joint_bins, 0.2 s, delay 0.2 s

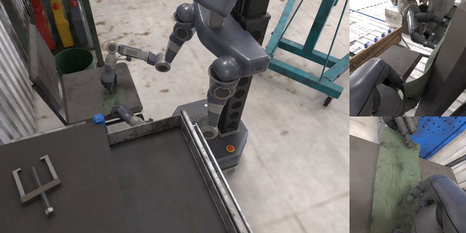R joints 42 30 -24 81 48 -96 -68, 490 -285 496, 1 0 -100, 53 85 0, 35, tips 15 12 124, 15 81 125, 6 43 74, -10 40 66, -22 39 59. L joints -25 9 3 69 114 -35 -148, 529 -98 498, 75 -48 -46, 0 69 -72, 0, tips 15 -38 125, 17 -54 126, 6 -44 67, -10 -40 59, -21 -40 54. Torso joints 239. Camera 544 932 1664, -21 -60 -77, -94 33 0

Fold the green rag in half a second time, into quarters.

128 128 128 128 128 128 128 92 128 128 128 128 128 128 128 128 128 128 128 128 128 128 128 128 133 114 145 51 142 194 0 128 128 128 128 128 128 128 128 127 128 128 128 128 128 127 128
